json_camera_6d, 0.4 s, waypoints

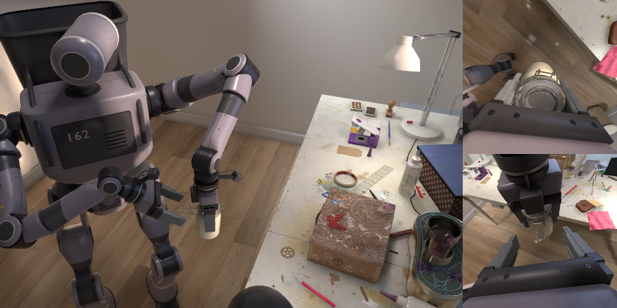R -147 154 1137, 79 40 45, 16 58 -80, 88. L -66 186 1174, 0 81 59, 15 58 -80, 72. Camera 995, 0 -81 -59
{"right": {"position": [-0.147, 0.154, 1.137], "rotation": [0.585, -0.707, -0.398, 0.160, 0.582, -0.798], "gripper": 0.088}, "left": {"position": [-0.066, 0.186, 1.174], "rotation": [0.988, -0.092, 0.124, 0.155, 0.579, -0.801], "gripper": 0.072}}

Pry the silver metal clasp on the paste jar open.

{"right": {"position": [-0.143, 0.162, 1.143], "rotation": [0.519, -0.737, -0.434, 0.160, 0.582, -0.797], "gripper": 0.088}, "left": {"position": [-0.067, 0.185, 1.173], "rotation": [0.988, -0.094, 0.123, 0.155, 0.575, -0.803], "gripper": 0.062}}
